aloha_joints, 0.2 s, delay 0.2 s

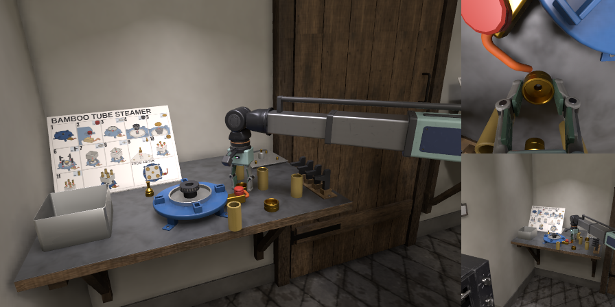R joints 46 92 162 147 0 -92 -91, 584 -551 21, 0 1 -100, 71 -71 -1, 43. Torso joints 537. Base. Camera 891 293 430, -29 -90 -31, -95 32 -5
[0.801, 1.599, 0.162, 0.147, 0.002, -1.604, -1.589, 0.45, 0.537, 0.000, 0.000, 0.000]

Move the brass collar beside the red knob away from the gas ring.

[0.804, 1.634, 0.160, 0.146, 0.002, -1.638, -1.592, 0.35, 0.537, 0.000, 0.000, 0.000]
